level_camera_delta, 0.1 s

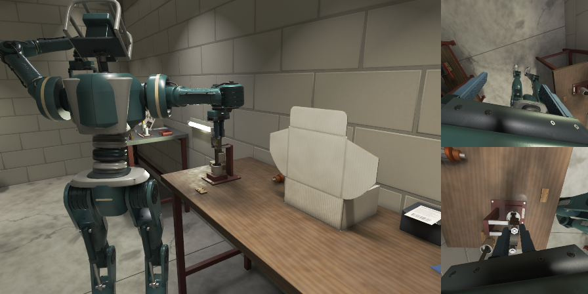R -13 274 1303, -1 100 -1, -67 -2 -74, 21. L -716 27 1478, 0 100 0, 100 0 3, 110. Base. Camera 516, 0 25 97, 100 2 0

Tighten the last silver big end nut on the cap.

R500500500501445501506 L500500500 B500500500
